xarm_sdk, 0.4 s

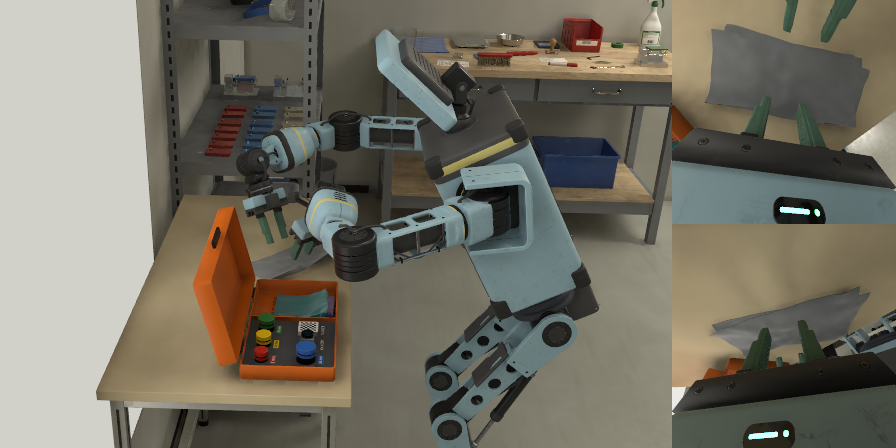R 569 -49 49, -33 32 -88, -71 -70 1, 38. L 498 36 48, 32 -32 -89, -71 -70 0, 36. Base. Camera 379 2057 1052, 1 -91 -41, -100 -3 3
right.set_servo_cartesian([569.1, -48.7, 49.2, 179.1, 27.8, -46.0])
right.set_gripper_position(296)
left.set_servo_cartesian([497.7, 35.9, 48.2, -179.9, -27.3, -45.4])
left.set_gripper_position(282)
base.move(0.0, 0.0, 0.0)

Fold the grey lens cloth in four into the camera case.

right.set_servo_cartesian([570.0, -48.6, 47.5, 179.0, 27.8, -45.4])
left.set_servo_cartesian([497.3, 33.1, 47.1, -180.3, -27.5, -44.6])
base.move(0.1, 0.1, 0.0)
